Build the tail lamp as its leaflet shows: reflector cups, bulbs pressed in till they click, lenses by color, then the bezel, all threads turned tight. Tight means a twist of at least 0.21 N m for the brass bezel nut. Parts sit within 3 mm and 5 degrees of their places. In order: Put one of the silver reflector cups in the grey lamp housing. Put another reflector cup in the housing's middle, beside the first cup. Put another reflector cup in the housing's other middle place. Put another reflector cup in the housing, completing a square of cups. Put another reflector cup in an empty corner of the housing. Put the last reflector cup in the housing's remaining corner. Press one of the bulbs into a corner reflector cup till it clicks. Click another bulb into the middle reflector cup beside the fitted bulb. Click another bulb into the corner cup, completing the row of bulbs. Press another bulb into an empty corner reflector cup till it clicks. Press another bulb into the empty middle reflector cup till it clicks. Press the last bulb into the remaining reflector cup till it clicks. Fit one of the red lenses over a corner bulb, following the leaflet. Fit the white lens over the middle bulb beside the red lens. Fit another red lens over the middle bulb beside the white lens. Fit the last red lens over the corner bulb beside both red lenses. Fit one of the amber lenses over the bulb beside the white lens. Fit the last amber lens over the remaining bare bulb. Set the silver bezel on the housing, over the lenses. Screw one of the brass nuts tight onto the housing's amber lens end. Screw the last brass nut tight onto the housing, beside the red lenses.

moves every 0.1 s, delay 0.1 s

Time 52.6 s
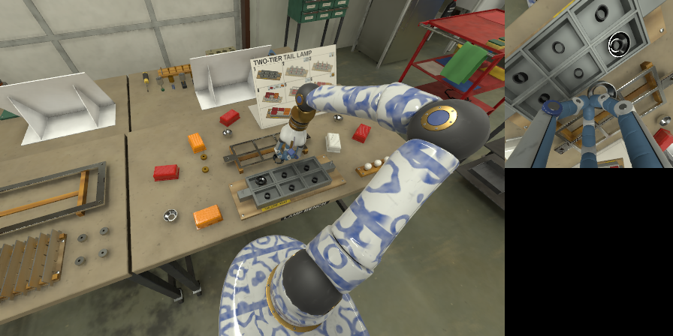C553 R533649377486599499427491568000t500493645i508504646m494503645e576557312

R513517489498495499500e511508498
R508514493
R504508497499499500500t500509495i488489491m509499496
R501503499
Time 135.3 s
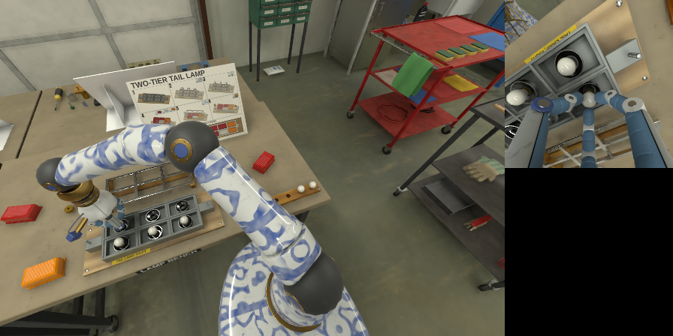C553 R396656320500600500423500563020t500482645i516509646m484509645e474571318

R554484512t500494501i505503501m495503501e547465510
R566493515t500495501e555465510
R569497515i503502501m497502501e555468504
R569499515t500498500e554471498
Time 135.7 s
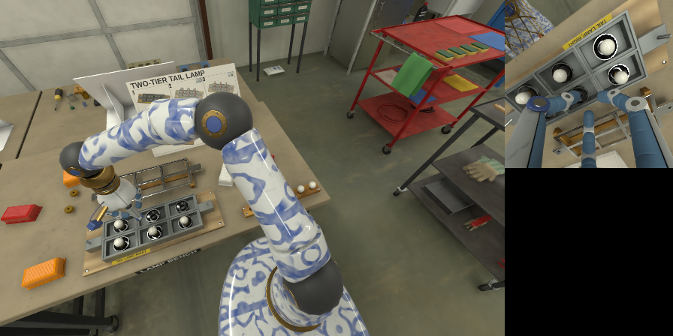C553 R415648324499600501423499563031t500476646i521512646m480512646e492557320

R569500515t500499500e551474493
R571500516e551476488
R569500515e547479483
R569500515e544481479
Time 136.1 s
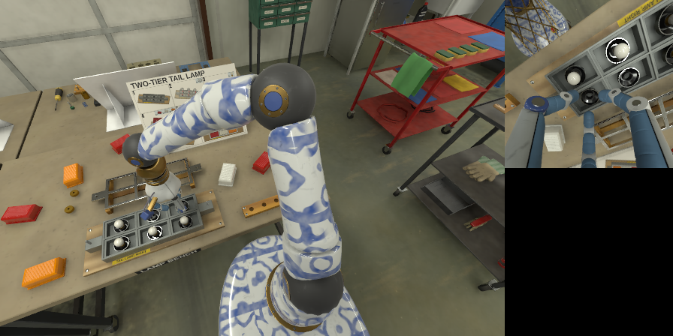C553 R444648330499600501423499563035t500474646i522513647m478513646e514545317

R570500516e542483475
R570500516e538486473
R569500515e533488472
R568500515e528490472
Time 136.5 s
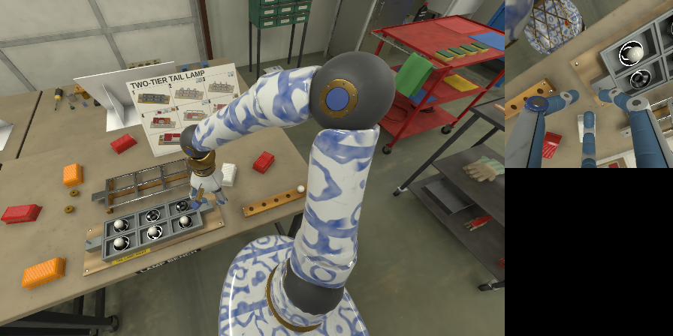C553 R473648336499600500423499563035t500474646i522513647m478513646e532537306

R569500515500500498500e525493473
R570500516e524496475
R569500515e523498479
R568500515e524500484
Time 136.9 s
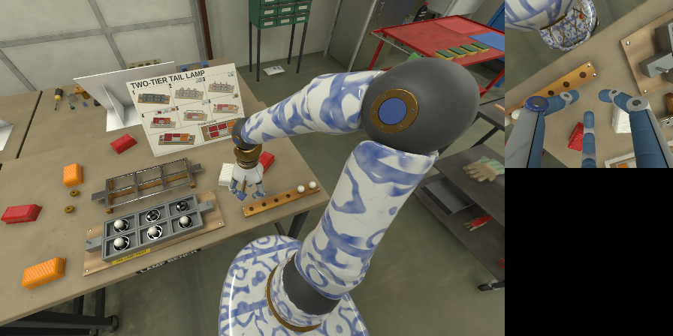C553 R502648343499600500423499563035t500474646i522513647m478513646e544534295

R567500515
R560501513
R552502512
R544506510
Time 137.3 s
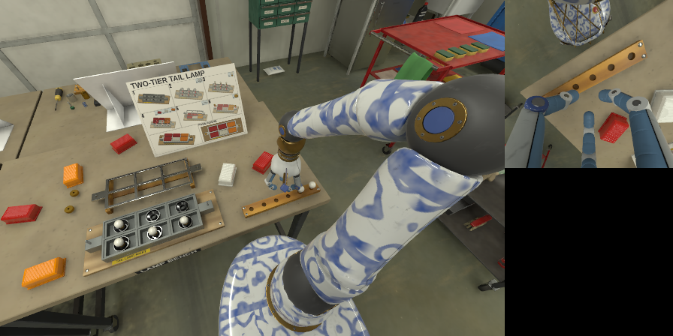C553 R529648348499600500423500563035t500474646i522513647m478513646e555535290

R536510508
R524514506
R514515504
R505510502
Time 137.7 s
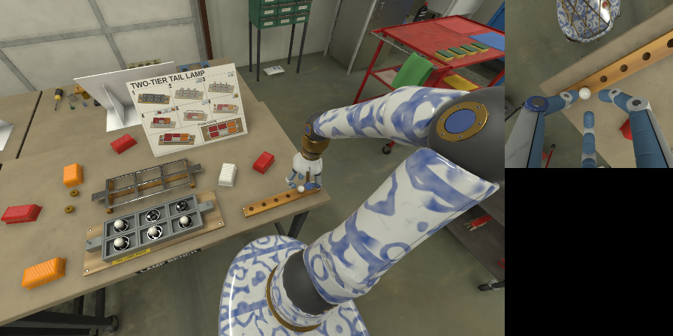C553 R544652351500600500423500563035t500474646i522513647m478513646e562538291

hold
hold
hold
R501508502
